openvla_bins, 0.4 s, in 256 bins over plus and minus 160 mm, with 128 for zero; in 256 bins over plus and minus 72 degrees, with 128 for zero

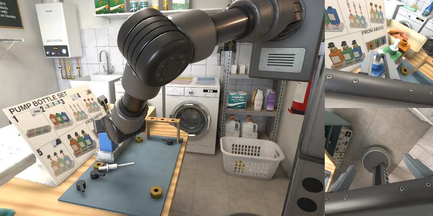R 395 -279 1199, 2 95 32, 86 -18 47, 110. L -216 57 753, -40 4 92, 90 -15 40, 24. Base. Camera 453, -1 -95 -32

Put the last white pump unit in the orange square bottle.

128 128 128 128 128 128 255 138 138 105 113 132 140 64 128 128 128
